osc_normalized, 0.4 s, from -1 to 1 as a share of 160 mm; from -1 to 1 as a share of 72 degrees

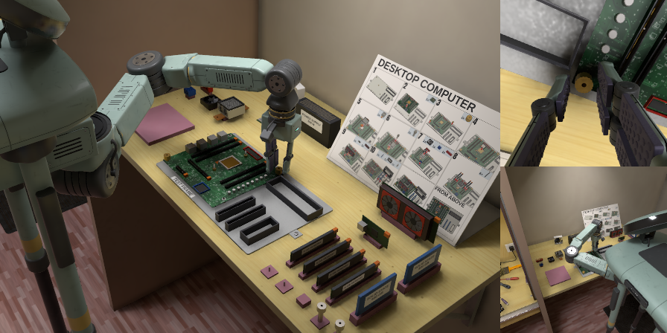R 688 -73 893, -1 0 -100, -38 92 1, 27. Base. Camera -71 -976 1761, 48 65 -60, 80 -59 0

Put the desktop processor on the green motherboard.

[0.187, 0.317, 0.168, 0.001, -0.001, 0.197, 0.21, 0.000, 0.000, 0.000]
